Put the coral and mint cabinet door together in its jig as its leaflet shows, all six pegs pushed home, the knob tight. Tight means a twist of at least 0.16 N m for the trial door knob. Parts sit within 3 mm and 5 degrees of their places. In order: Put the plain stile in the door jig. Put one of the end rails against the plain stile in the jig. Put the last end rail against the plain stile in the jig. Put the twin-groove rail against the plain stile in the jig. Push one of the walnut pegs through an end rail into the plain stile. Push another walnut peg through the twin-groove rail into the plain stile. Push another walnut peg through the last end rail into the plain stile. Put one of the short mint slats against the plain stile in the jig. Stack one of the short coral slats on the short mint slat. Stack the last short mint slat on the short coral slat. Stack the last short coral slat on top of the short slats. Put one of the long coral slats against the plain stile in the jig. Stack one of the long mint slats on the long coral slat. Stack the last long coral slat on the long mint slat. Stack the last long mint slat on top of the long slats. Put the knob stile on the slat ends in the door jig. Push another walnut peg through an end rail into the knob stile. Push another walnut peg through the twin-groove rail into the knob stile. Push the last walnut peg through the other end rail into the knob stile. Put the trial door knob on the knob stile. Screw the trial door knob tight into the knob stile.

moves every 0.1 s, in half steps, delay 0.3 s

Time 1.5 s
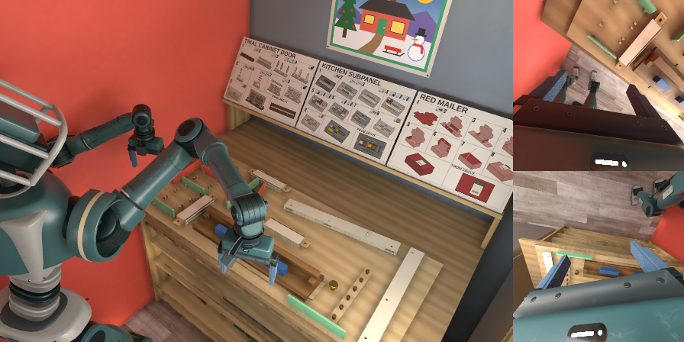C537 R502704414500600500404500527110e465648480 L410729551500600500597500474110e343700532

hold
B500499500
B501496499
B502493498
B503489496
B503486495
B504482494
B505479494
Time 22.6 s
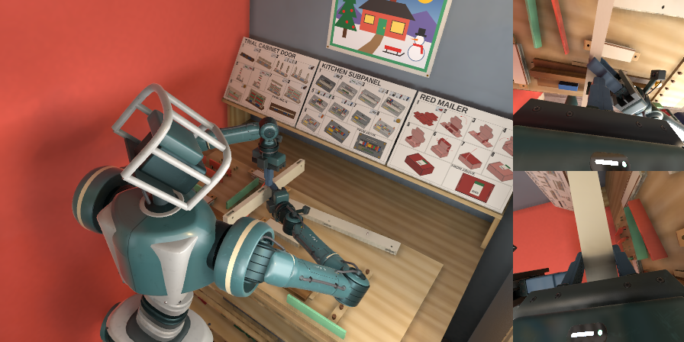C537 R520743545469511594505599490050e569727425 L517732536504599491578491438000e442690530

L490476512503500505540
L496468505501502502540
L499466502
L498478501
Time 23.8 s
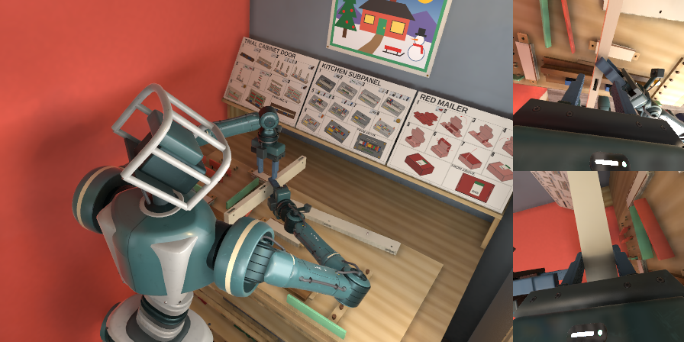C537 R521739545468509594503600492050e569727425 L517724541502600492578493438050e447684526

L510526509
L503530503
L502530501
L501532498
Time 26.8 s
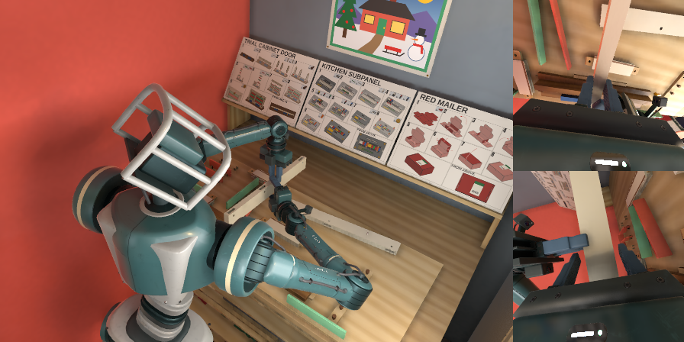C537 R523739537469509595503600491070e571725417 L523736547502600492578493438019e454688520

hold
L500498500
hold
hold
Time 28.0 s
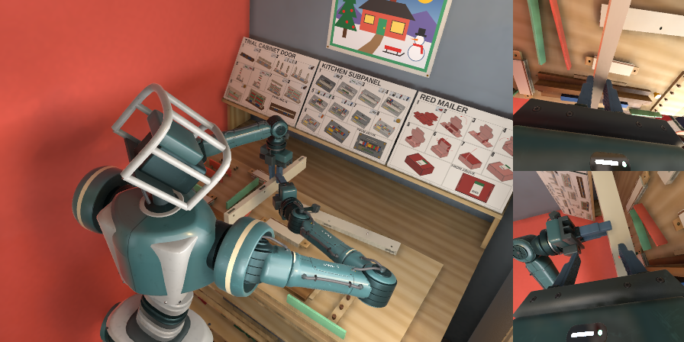C537 R527719526480519596506598482070e580700410 L523736547502600492577493437019e454689521

R520412477485514493500 L493518460501536498500
R522408475485516493500 L493516460501536498500
R521410471485516493500 L493514460502536499500
R522410469485516493500 L491516462502536501500
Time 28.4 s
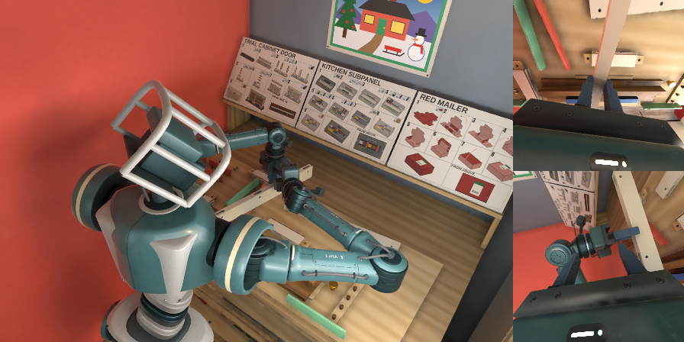C537 R531699520493530595507595471070e581685409 L522740539502600494560494420019e448692526

R522410467487516494500 L493516462502536501500
R521412465487516494500 L493516462500534500500e494506507
R523414459485516493500 L493514460501536498500
R523418453485516493500e491456503 L491514462502536499500
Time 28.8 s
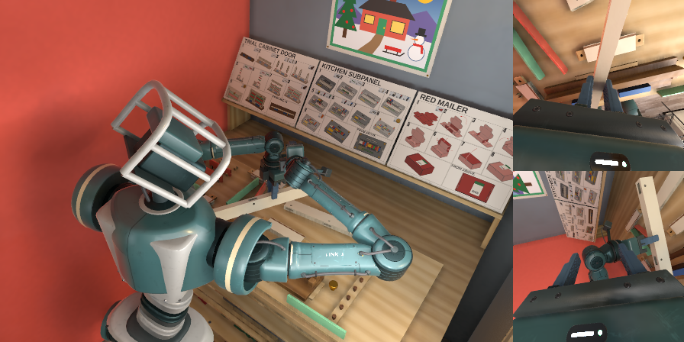C537 R536679514506540592508591460070e580676409 L520743531501600495536495407019e445696527

R520430448487514494500e490456493 L493514462502536499500
R518446447489514495500 L491516460502536501500
R512472468 L493516460502534501500
R503490490 L493516462502534501500
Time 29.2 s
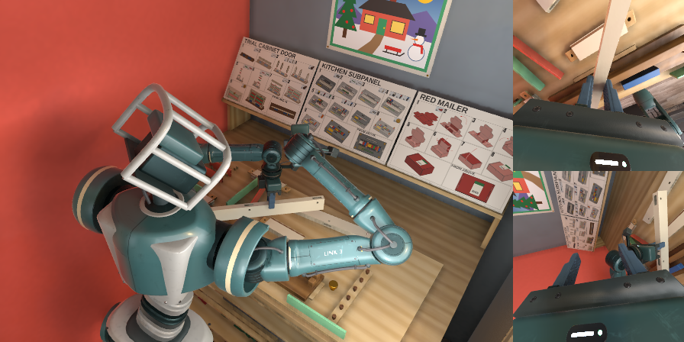C537 R540661504517548586506587450070e579667409 L518747523502600496510496401019e443697528

L493516462502536501500
L493516462502536501500
R500500500 L493516462502536501500
L491516462502536501500
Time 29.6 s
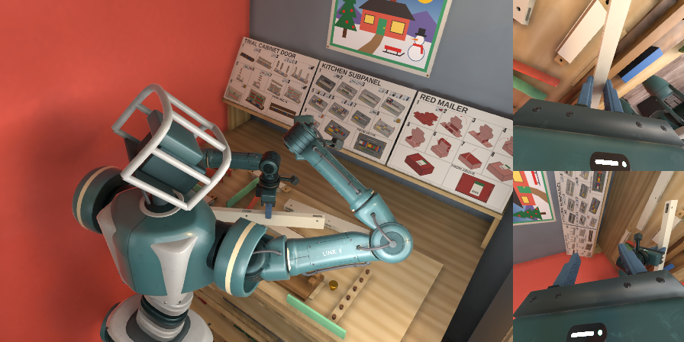C537 R542656498522551583505585447070e578665409 L517751515501600497483498402019e443700528

L493516460502536501500
L493514462502534501500
L494514465502532501500
L494512471502528501500e505496497
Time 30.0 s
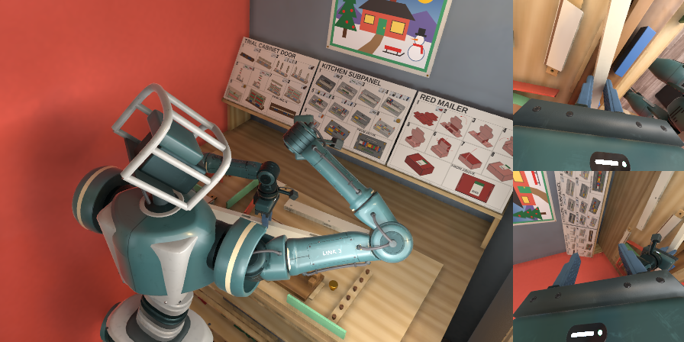C537 R542656498522551583505585447070e578665409 L515754506501600499457499410019e443702527

L495506482502516501500
hold
hold
hold
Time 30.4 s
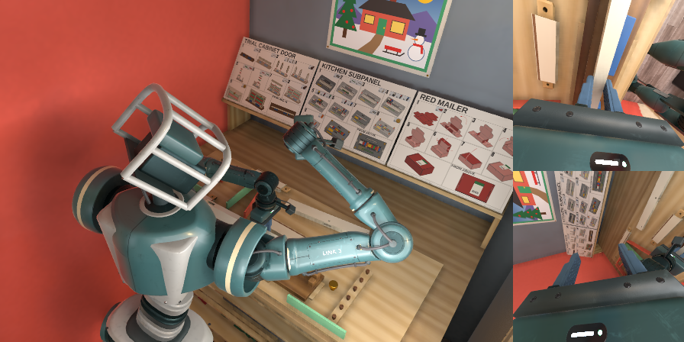C537 R542656498522551583505585447070e578665409 L514757500501600500438500422019e444702527

hold
hold
L502496501
hold
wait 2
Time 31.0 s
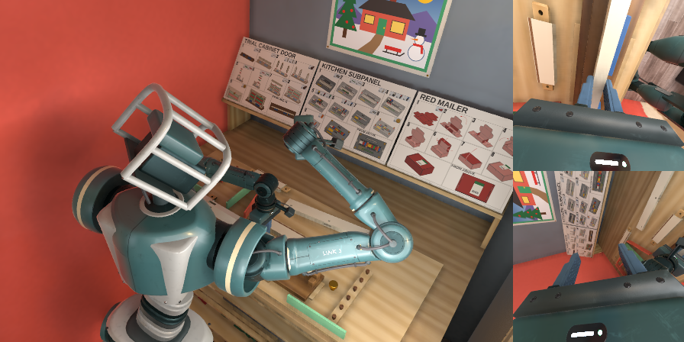C537 R542656498522551583505585447070e578665409 L514757499501600500437500422019e444702527

L499510496499500502500
L498520493
L499522496499500502500
L502516501
L503510505
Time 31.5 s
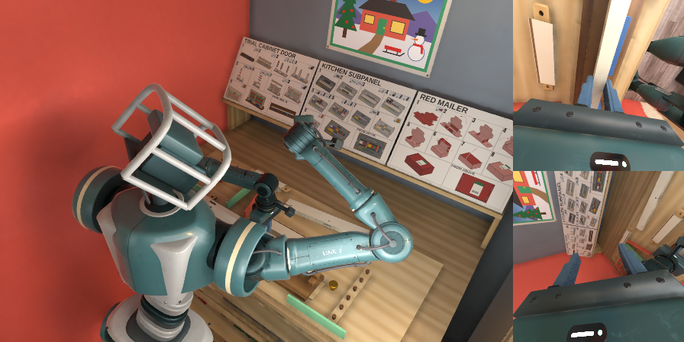C537 R542656498522551583505585447070e578665409 L514759499500600500437500422019e444703526

L503506505
L503508505
L501512502
L501518502499500496500
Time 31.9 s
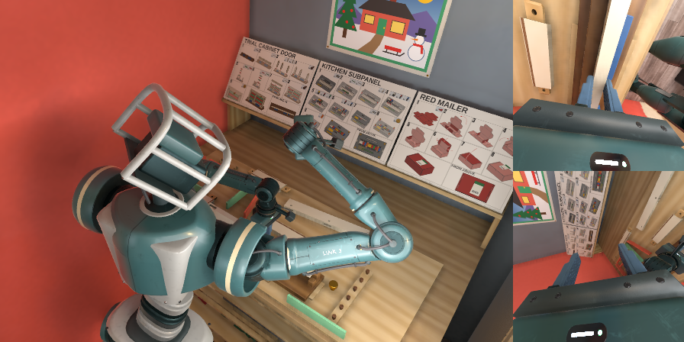C537 R542656498522551583505585447070e578665409 L514762499499600499438499422019e445705526

L499518502498500493500
L494512505
L494506507499500498500
L494504505500500500500
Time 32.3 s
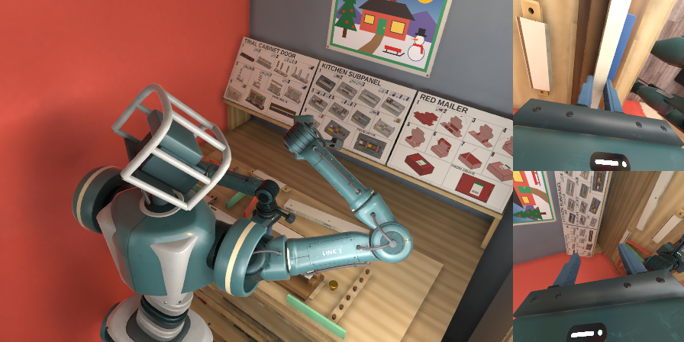C537 R542656498522551583505585447070e578665409 L514765499501600498438499422019e443707526

L494504507
L494508505503500503500
L498514501505500506500
L500516500
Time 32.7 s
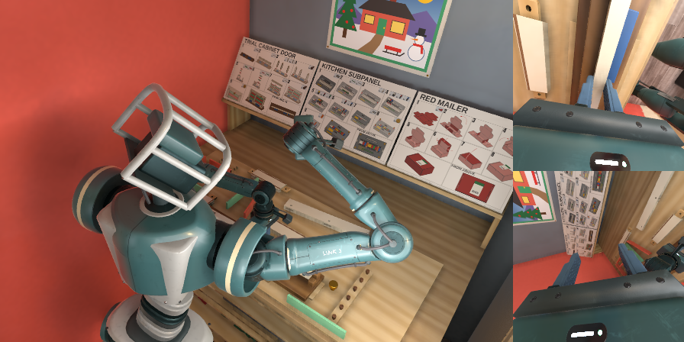C537 R542656498522551583505585447070e578665409 L513767500502600497438499422019e442708527

L502514499503500503500
L501510498
hold
L500498500
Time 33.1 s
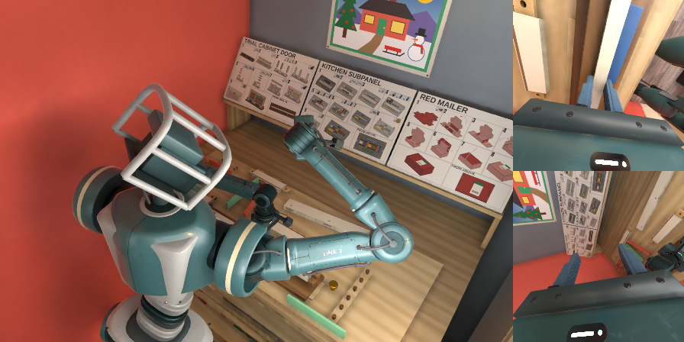C537 R542656498522551583505585447070e578665409 L513770500499600499438499422019e443709525

hold
L500498500500500500511
hold
hold
hold
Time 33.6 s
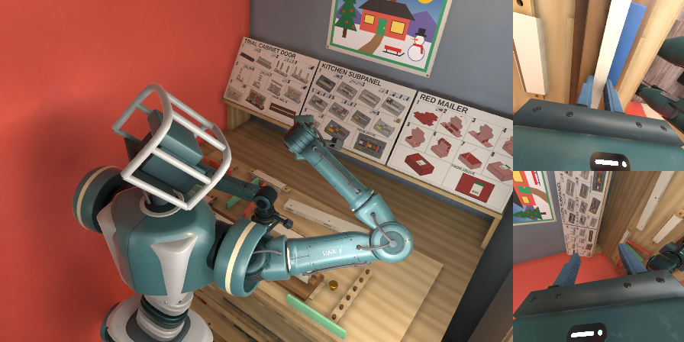C537 R542656498522551583505585447070e578665409 L513771500500600500438499422020e443709525

L500496500
L500472500
L497446497499500502538
L487428496499496502500
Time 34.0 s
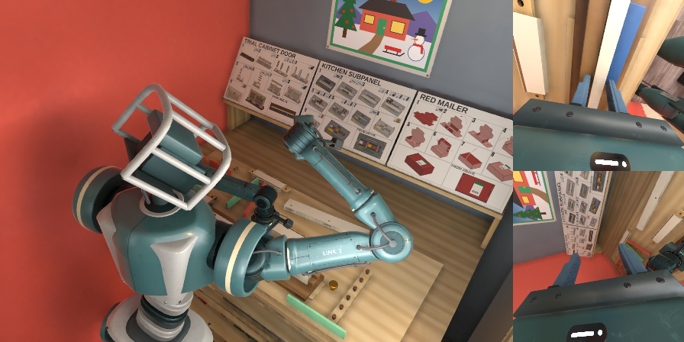C537 R542656498522551583505585447070e578665409 L513770500500600500438500422030e443709525

L475424501497490503500
L461442518494480505500
L450462535491470508500e456482528
L445474544491466510500
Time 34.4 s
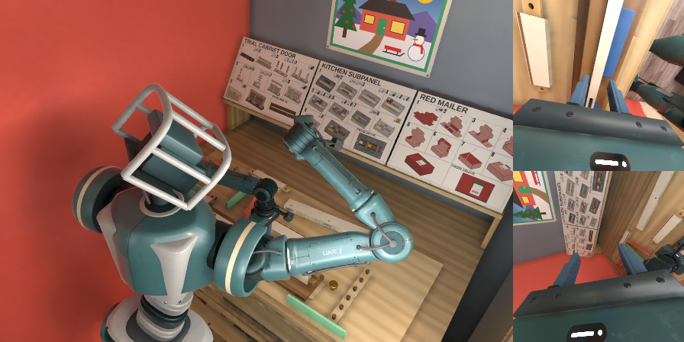C537 R542656498522551583505585447070e578665409 L510756499498600499440498420048e442703528

L444478546493466510500
L444484546493466510500
L444488546492466512500
L442490545494466513500
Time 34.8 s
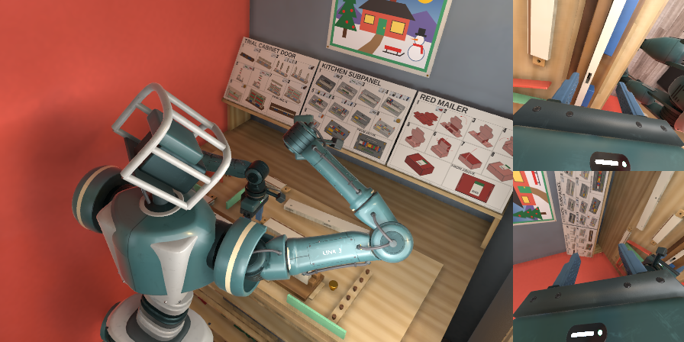C537 R542656498522551583505585447070e578665409 L499749508494600492461490408068e431700534

L442492547494466513500
L442496547494466513500
L442502547496466513500e448494512
L442506547495466515500e450476512
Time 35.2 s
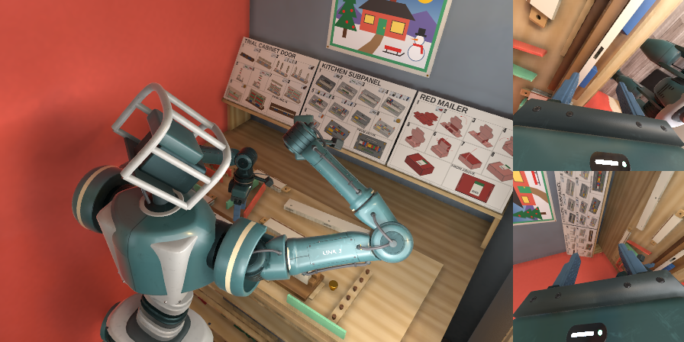C537 R542656498522551583505585447070e578665409 L487747518488598485487484402068e420700538

L442508547495466515500e457474510
L444510548497466516500
L444516546497468516500
L446520546497468516500
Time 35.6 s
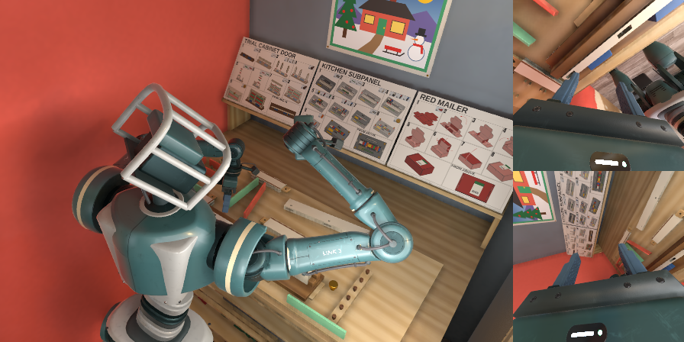C537 R542656498522551583505585447070e578665409 L476748527483596479511480403068e409697540

L447524545497468518500
L447530543499468518500
L448534541501470519500
L451540539501468519500
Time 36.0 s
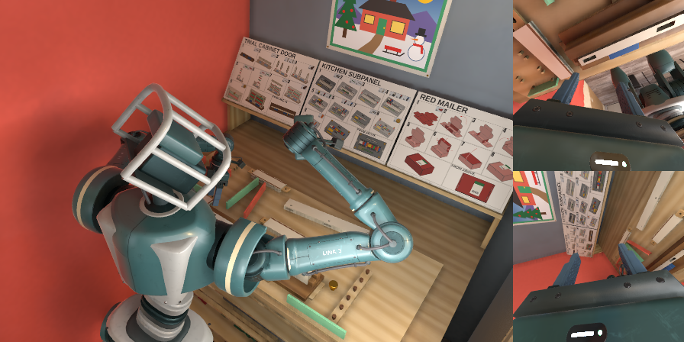C537 R542656498522551583505585447070e578665409 L464751537478593472536481409068e402698541

L453544538501468519500
L455546537501470519500
L459550533501470519500e502510499
L465550527501474519500e511510499
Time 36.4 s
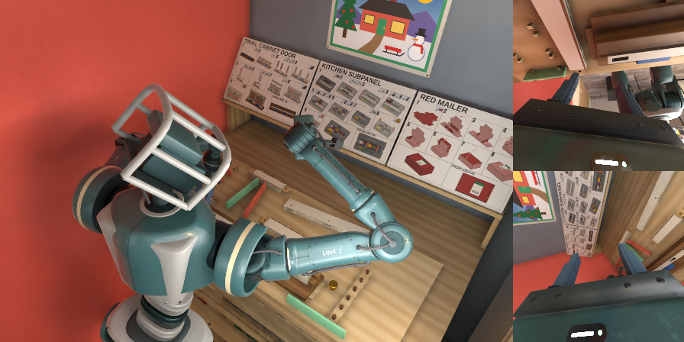C537 R542656498522551583505585447070e578665409 L453759546473590465559487420068e398701540

L472542523501478517500e513514498
L483526514502486509500e507514498
R500500500
L500500500502500501500
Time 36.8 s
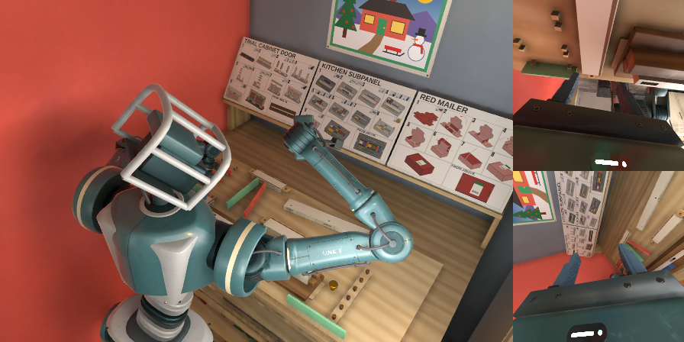C537 R542656498522551583505585447070e578665409 L445769552468585459576497435068e400704540

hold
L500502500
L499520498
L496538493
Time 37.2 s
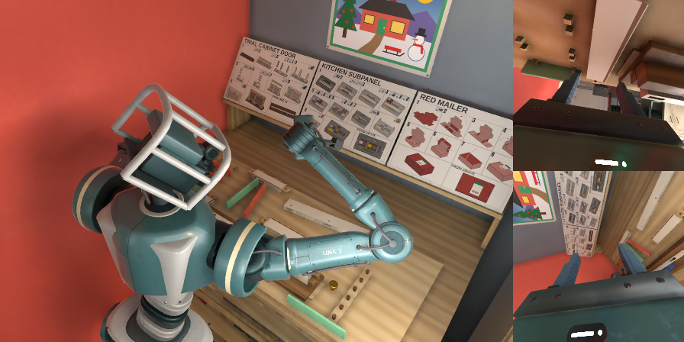C537 R542656498522551583505585447070e578665409 L444771553467585459578500438068e400705539

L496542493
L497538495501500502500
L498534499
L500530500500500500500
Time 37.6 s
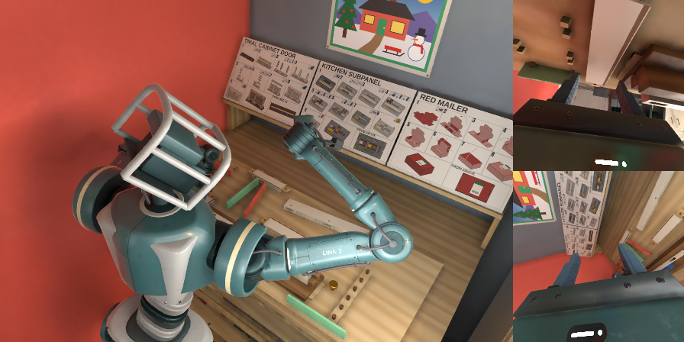C537 R542656498522551583505585447070e578665409 L443778552467585458578500438068e400708539

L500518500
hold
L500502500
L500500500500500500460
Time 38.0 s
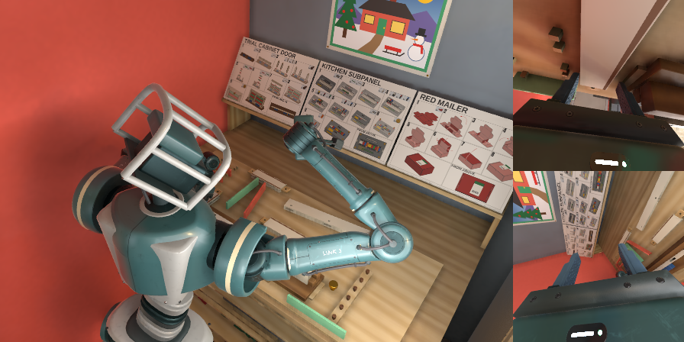C537 R542656498522551583505585447070e578665409 L443783552466585459578501438068e402711538

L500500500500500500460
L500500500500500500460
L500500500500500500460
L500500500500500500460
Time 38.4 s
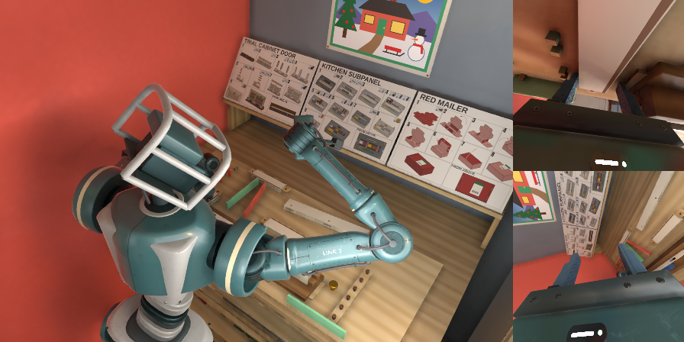C537 R542656498522551583505585447070e578665409 L443784552466585459578501438060e402711538

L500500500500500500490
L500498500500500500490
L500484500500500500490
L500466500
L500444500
